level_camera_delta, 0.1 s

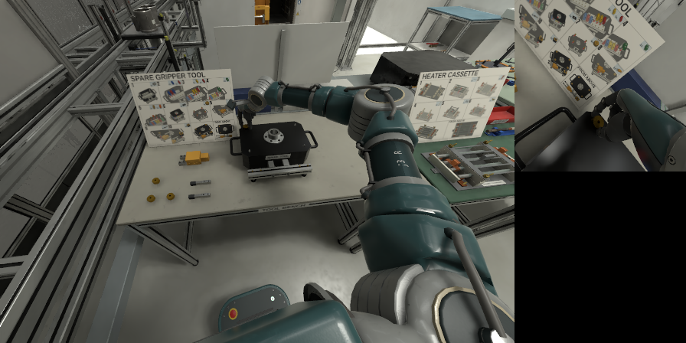R -48 466 609, -1 100 0, -47 -1 88, 3, tips 2 34 125, 28 59 126, 6 45 69, -10 41 62, -21 40 55. Base. Head -17 52. Camera 1422, 0 79 61, 100 0 0

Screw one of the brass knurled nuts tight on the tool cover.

R500500500500500500497t511508498i494491497m500500499r500500500l500500499 B500500500
